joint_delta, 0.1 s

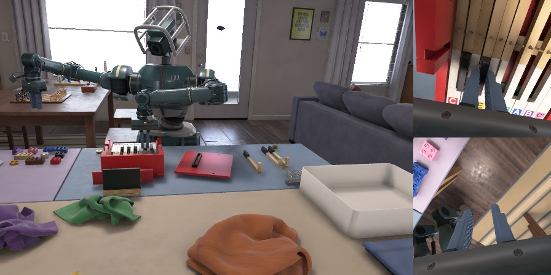R joints 81 116 -65 107 -81 105 19, 217 -569 176, -1 0 -100, -43 -90 0, 28. L joints 95 10 -97 107 -88 83 111, 346 -36 58, 2 0 -100, 24 -97 1, 10. Torso joints 264. Base. Camera 1622 259 507, -95 -2 -30, -4 100 4

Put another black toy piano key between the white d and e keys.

L500500500500500500500510 B500500500
